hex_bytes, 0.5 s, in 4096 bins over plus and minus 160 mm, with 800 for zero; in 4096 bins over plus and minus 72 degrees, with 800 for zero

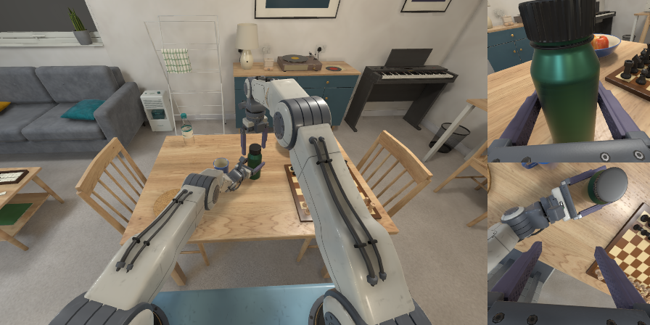R 41 481 612, 0 100 0, 88 0 48, 80. L 65 670 747, 56 21 80, 82 0 -57, 69. Camera 763, 0 67 74, 100 0 0

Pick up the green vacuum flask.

80080080080080080000093B8067C8800800800424
